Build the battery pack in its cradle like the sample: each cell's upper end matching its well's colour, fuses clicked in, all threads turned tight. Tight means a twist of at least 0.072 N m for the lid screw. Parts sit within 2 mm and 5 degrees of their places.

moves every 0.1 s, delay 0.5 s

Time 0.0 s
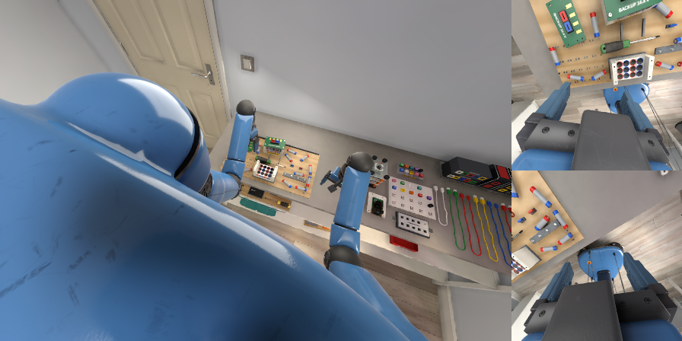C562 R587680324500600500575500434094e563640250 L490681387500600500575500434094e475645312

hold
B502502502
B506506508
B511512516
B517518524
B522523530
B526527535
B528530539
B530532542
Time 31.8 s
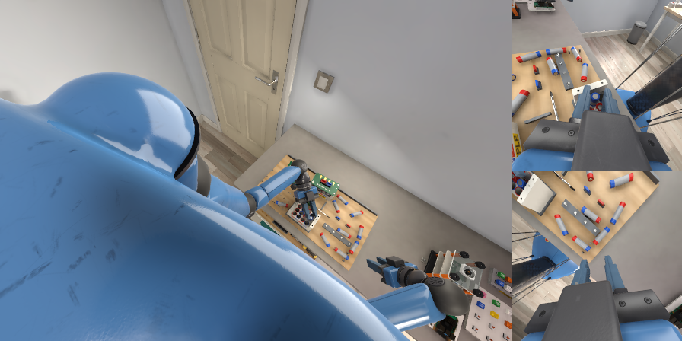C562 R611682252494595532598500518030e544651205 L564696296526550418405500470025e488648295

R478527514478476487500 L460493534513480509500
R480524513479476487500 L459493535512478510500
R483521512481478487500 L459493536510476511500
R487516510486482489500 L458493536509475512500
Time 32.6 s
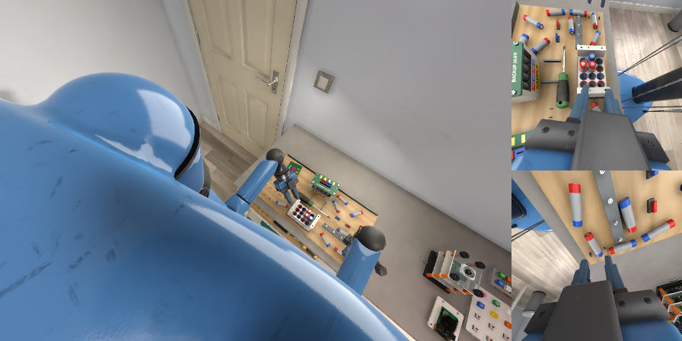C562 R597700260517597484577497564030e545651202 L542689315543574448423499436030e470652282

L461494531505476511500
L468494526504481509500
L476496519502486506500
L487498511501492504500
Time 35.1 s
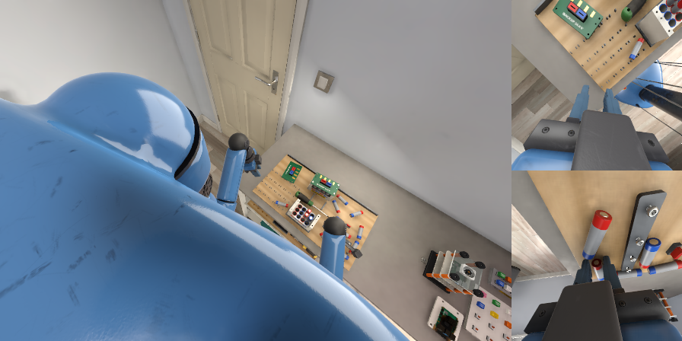C562 R592714264533590474562500578018e548652204 L503682347532595498494500400030e467652275

R491473513513499506500
R486468520520500509500
R481464527526499513500
R477463532529498516500
R474465536530498519500
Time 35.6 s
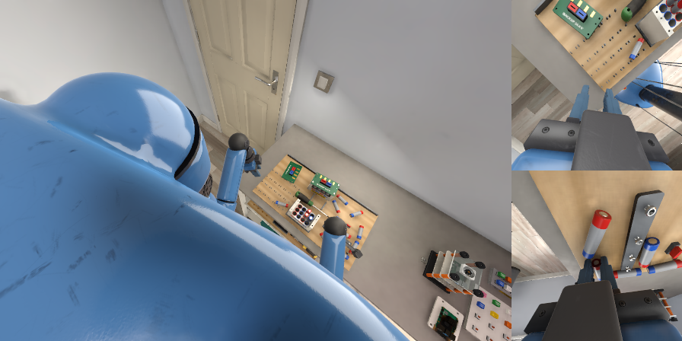C562 R592713264533591475562499578016e547652203 L503682347532595498494500400030e467652275

R472468538529498521500
R470473539527498523500
R469478539525498525500
R469484538522499528500
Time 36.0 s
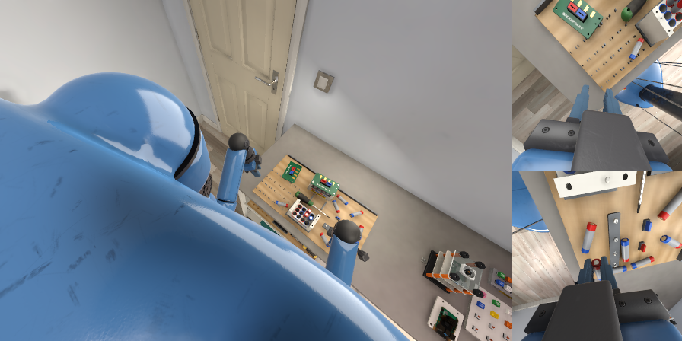C562 R586699273520598503562485577016e545651197 L503682347532595498494500400030e467652275

R469491537519499530500
R472498533515500530500
R476503529511501528500
R481506522507501523500
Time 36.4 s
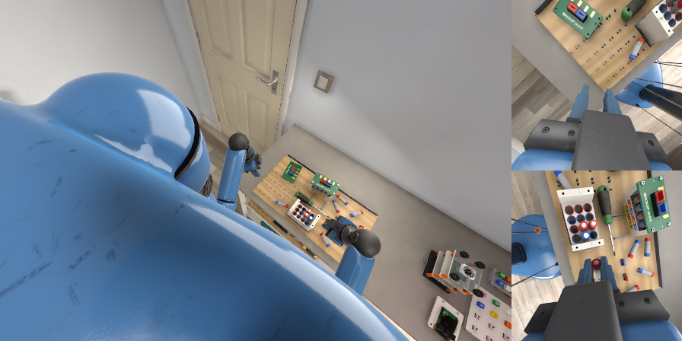C562 R574685289490589545567473569016e542651195 L503682347532595498494500400030e467652275

R487507515504501516500
R494506507502500509500
R498502502500500503500
hold
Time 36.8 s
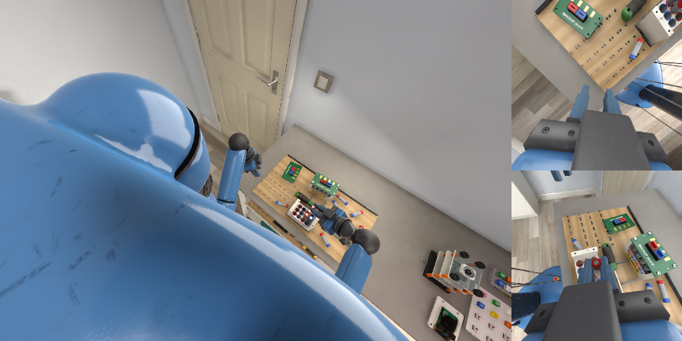C562 R560680305457560567576485563016e543651199 L503682347532595498494500400030e467652275

hold
hold
hold
R500509500
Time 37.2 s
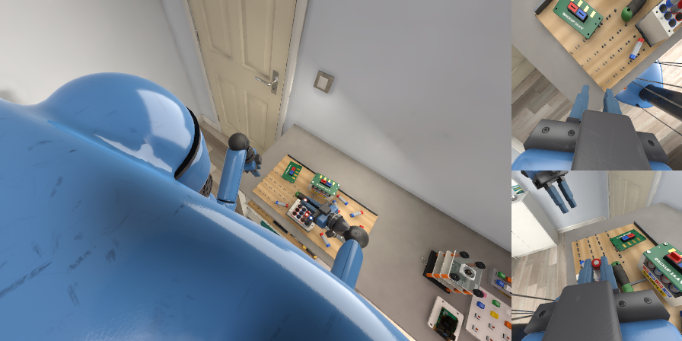C562 R554683312444542571579500562016e546651202 L503682347532595498494500400030e467652275

R500517500
R500520500
R500519500
R500515500
R500509500
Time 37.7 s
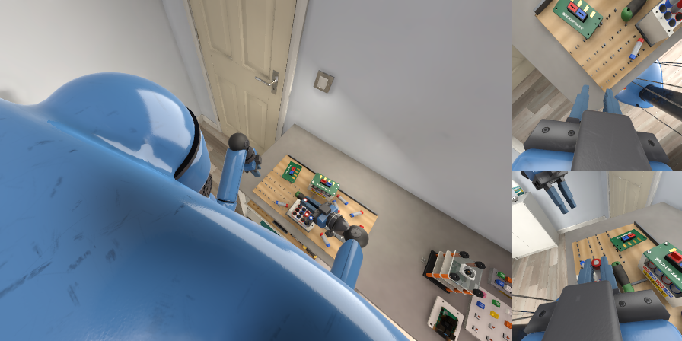C562 R554683312444542571579500562016e546651203 L503682347532595498494500400030e467652275

R500504500
hold
hold
R500504499
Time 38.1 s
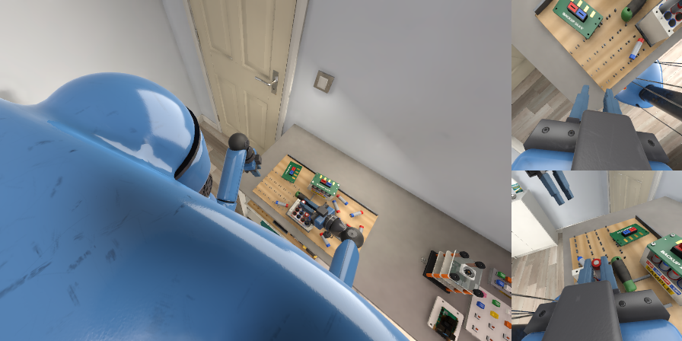C562 R554691313444542571579501562016e546652204 L503682347532595498494500400030e467652275

R500508499
R500510500
R500510500499500500510
R500506499500500500508
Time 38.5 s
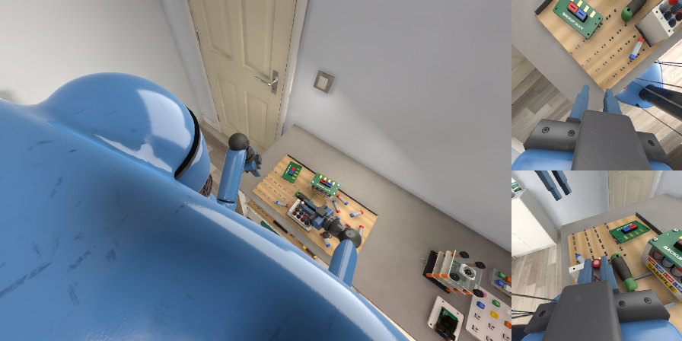C562 R554693313444542571579500562016e547652204 L503682347532595498494500400030e467652275

hold
hold
hold
hold
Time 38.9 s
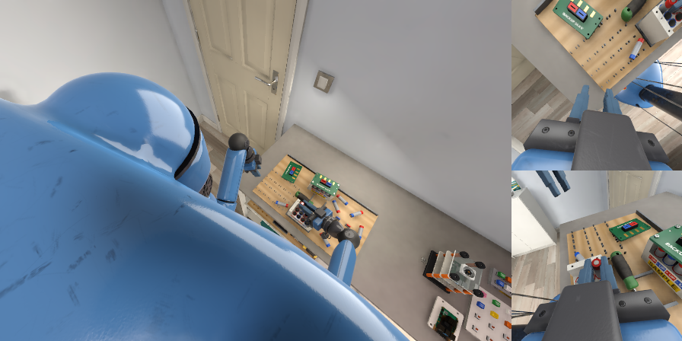C562 R554696313444542571579500562016e547652205 L503682347532595498494500400030e467652275

hold
hold
R503492500498500499500
R509485498496502498505
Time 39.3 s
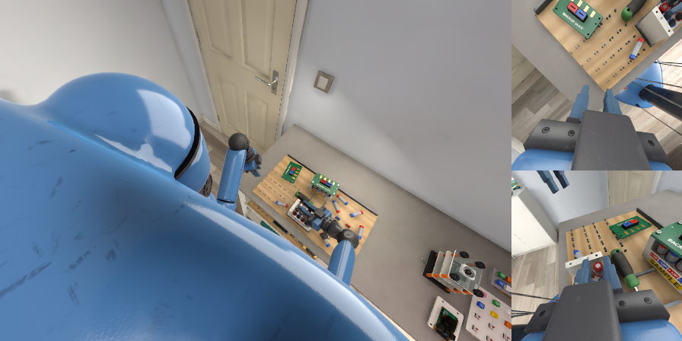C562 R554698312444542571579500562024e547652205 L503682347532595498494500400030e467652275

R521483495492505497500
R532485493488508496500
R545492490482512495500
R554499487477516494500
R558504486475519494500
R558507485473520495500
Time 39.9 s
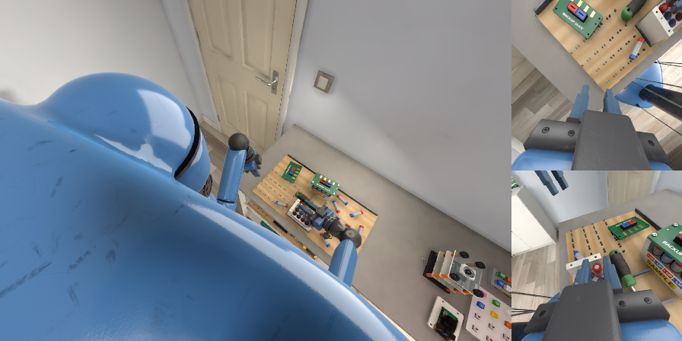C562 R556695312446545571580501561024e547652204 L503682347532595498494500400030e467652275

R557510484472522496500
R554512484472523497500
R551514484473523497500
R547515484473523498500
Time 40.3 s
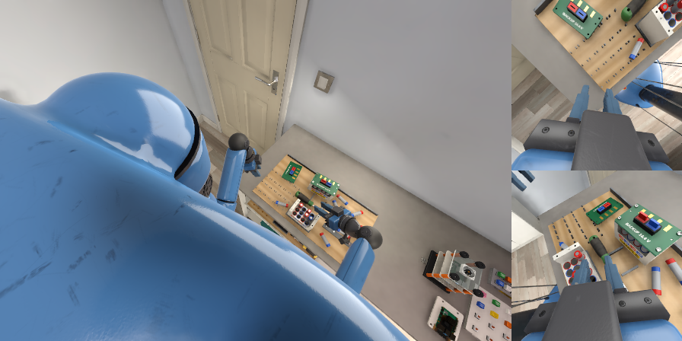C562 R575691308462566564589509544029e548652207 L503682347532595498494500400030e467652275

R543516485471522499500
R539515485471521500500
R532513486471518502500
R526511488473514504500
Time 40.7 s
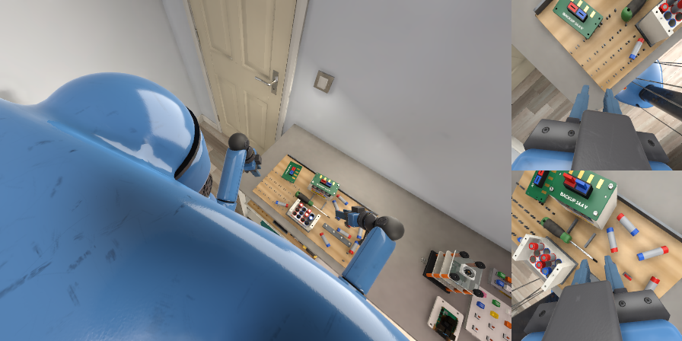C562 R600695301484590541599514508029e557651217 L503682347532595498494500400030e467652275

R519507491478510504500
R512504493483507503500
R505501496491503502500
hold
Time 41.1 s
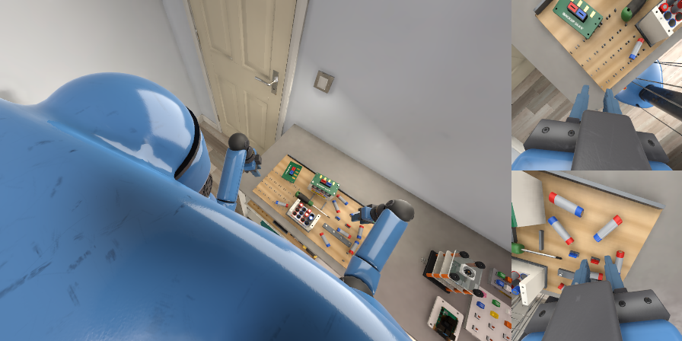C562 R619702294492600504595508470029e570646232 L503682347532595498494500400030e467652275

hold
R500500499500500499500
R500500500
hold
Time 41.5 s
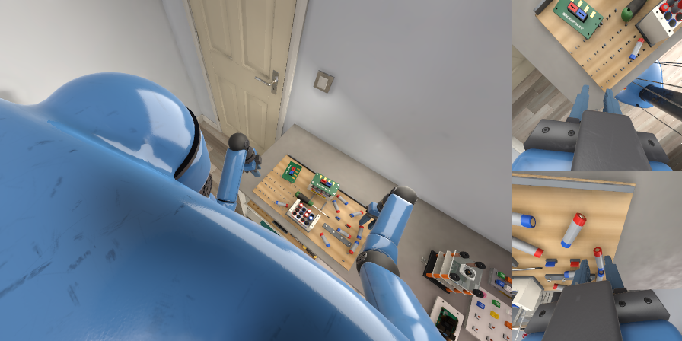C562 R628705289484595472588500452029e584634247 L503682347532595498494500400030e467652274

hold
hold
R499505499
R499512499500500501500
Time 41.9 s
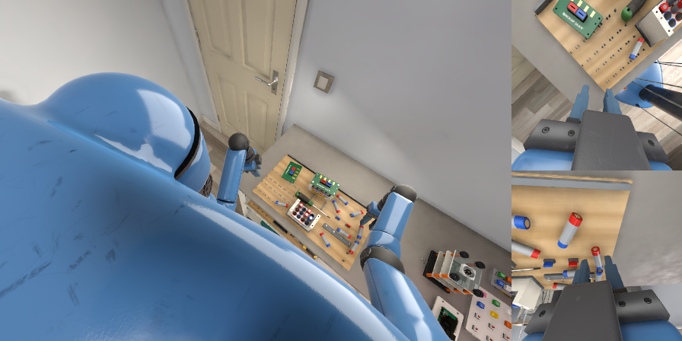C562 R628705289484594470588499452029e586633249 L503682347532595498494500400030e467652275

R500516500
R500517500
R500515500
R500509500
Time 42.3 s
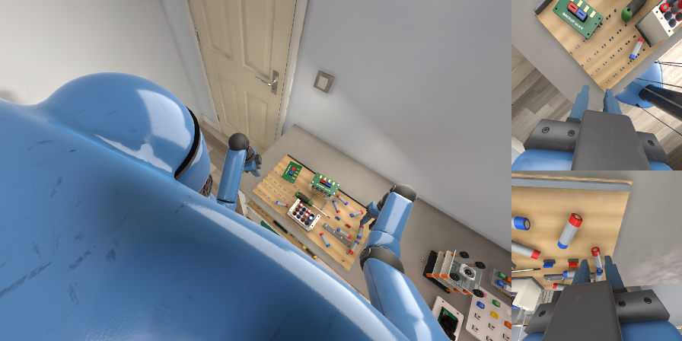C562 R628705289484594469588499452029e585633248 L503682347532595498494500400030e467652275

R500504500
hold
hold
R500499500501500500470
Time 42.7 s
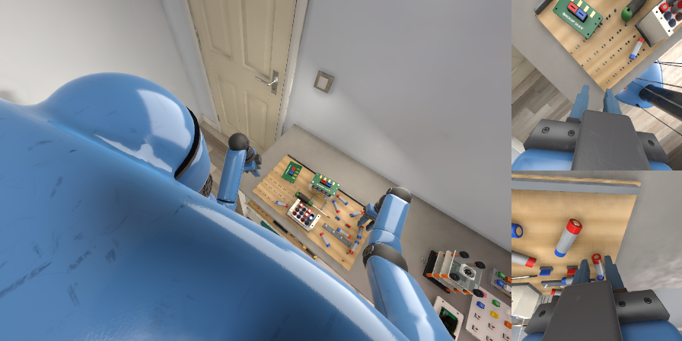C562 R628712289483594469588500452029e587631250 L503682347532595498494500400030e467652275

hold
hold
hold
hold
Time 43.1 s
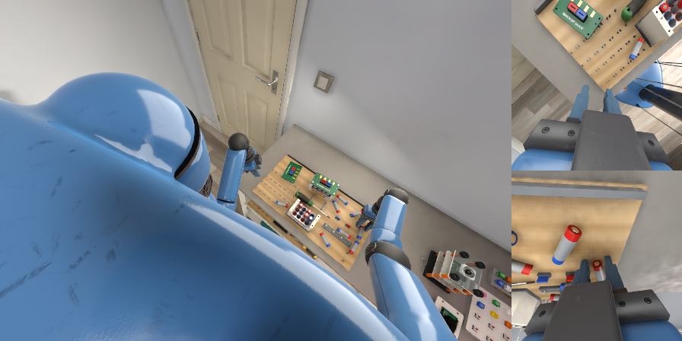C562 R628715289483594469588500452029e588630252 L503682347532595498494500400030e467652275

hold
hold
hold
R499494501502500499500
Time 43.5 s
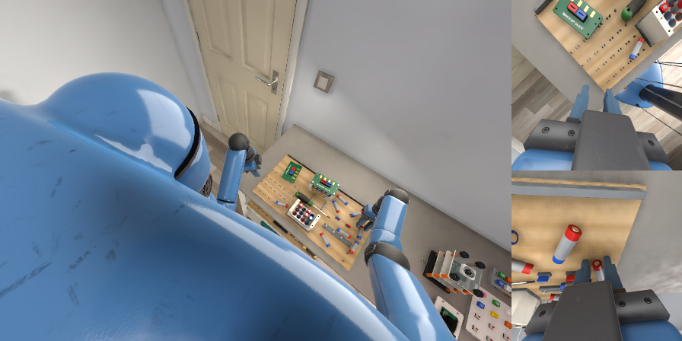C562 R628714289483594470588500452019e588630251 L503682347532595498494500400030e467652275

R497487502505499497500
R494484503510497495500
R492483504515496494500
R488482506519495492500
R484481508523493491500
R479479510526490491500
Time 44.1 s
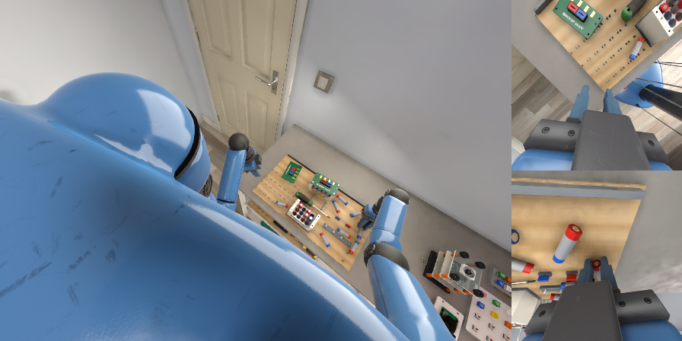C562 R628714289484594471588500452016e587632250 L503682347532595498494500400030e467652275

R473475512528488492500
R466472513529486492500
R460470513529484493500
R454470513528482495500
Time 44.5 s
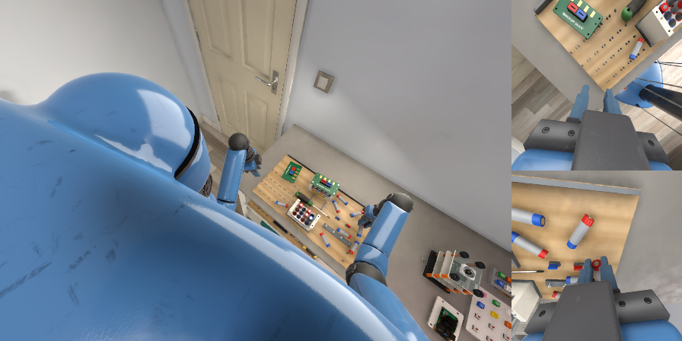C562 R625706291495599491590501457016e575643236 L503682347532595498494500400030e467652275

R451472513527483496500
R448475513527484498500
R444479513526484499500
R443485513525485500500
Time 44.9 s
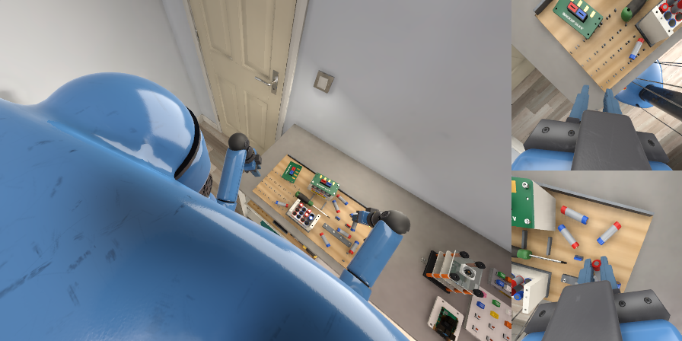C562 R613695296505595532597503475016e557651217 L503682347532595498494500400030e467652275

R442491512523486502500
R444497510519488503500
R448502508516490504500
R455506506513492504500
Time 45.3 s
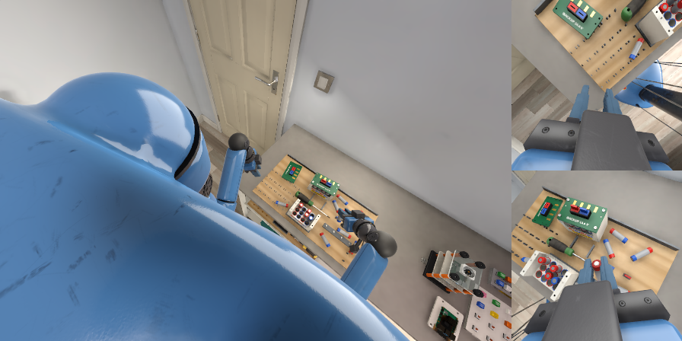C562 R592683301498574567600502501016e543651200 L503682347532595498494500400030e467652275

R466508504509494503500
R479508503505496502500
R490505502
hold
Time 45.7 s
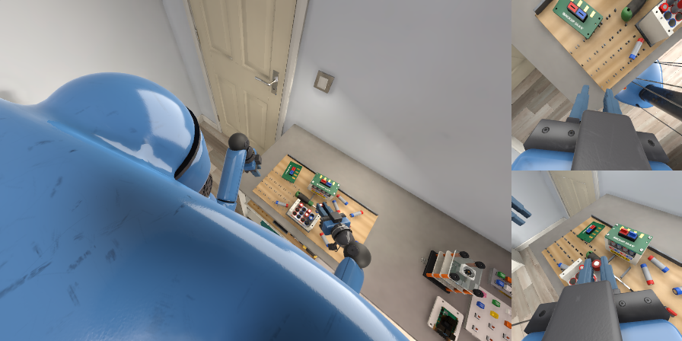C562 R567679306482548586598499521016e537649187 L503682347532595498494500400030e467652275

R500500500
hold
R500503500
R500510500
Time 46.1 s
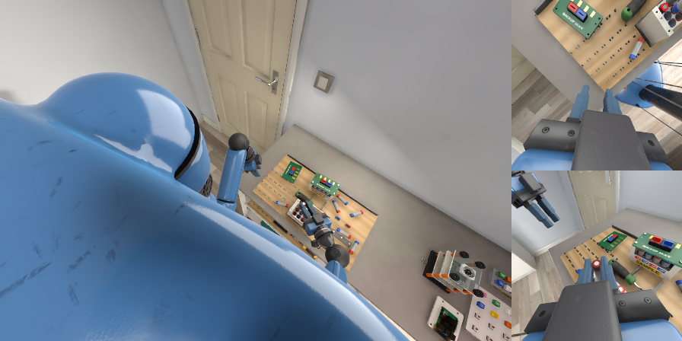C562 R552682308472535589595500530016e539648183 L503682347532595498494500400030e467652275

R500516500
R500519500
R500518500
R500513500
R499507500
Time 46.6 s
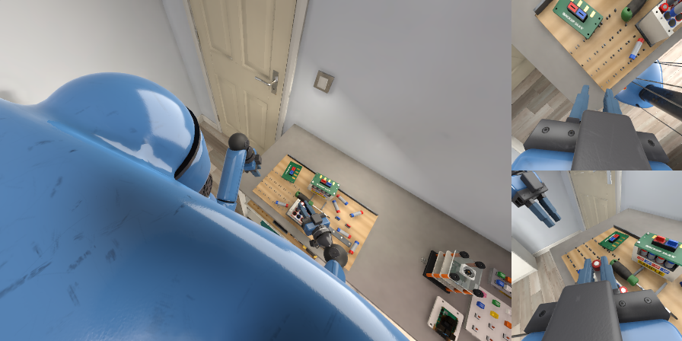C562 R551683309471534589595500531016e539648183 L503682347532595498494500400030e467652275

R499503499
R500503500
R500501501
hold
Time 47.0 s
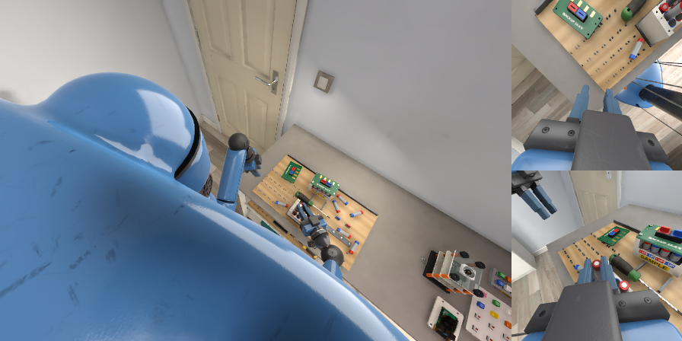C562 R551690309471534589595500531016e540648185 L503682347532595498494500400030e467652275

R500501500
R500505500
R500509500
R500510500
